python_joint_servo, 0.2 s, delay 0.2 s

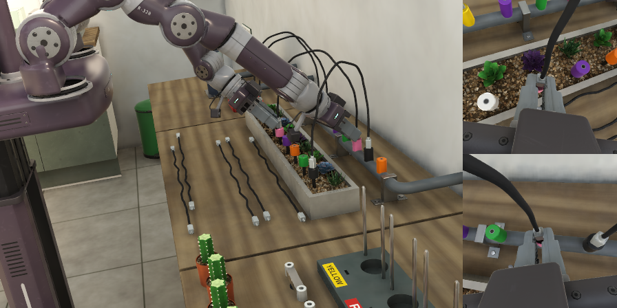R joints 0 58 56 21 -97 -11 87, 687 -146 101, 68 19 -71, 26 -97 -1, 11. L joints -17 25 85 45 -25 -21 15, 533 4 112, 63 -36 -69, -49 -87 0, 11. Torso joints 830. Base. Camera 226 -1335 589, 13 92 -37, 98 -18 -12
right.servo_j([0.000, 1.007, 0.980, 0.369, -1.695, -0.193, 1.517])
right.gripper.move(0.011)
left.servo_j([-0.301, 0.433, 1.475, 0.778, -0.444, -0.369, 0.268])
left.gripper.move(0.011)
torso.move(0.830)
base.move(0.000, 0.000, 0.000)

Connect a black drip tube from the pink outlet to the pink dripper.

right.servo_j([0.002, 0.964, 1.017, 0.380, -1.681, -0.197, 1.504])
right.gripper.move(0.030)
left.servo_j([-0.302, 0.404, 1.463, 0.822, -0.476, -0.347, 0.300])
left.gripper.move(0.030)
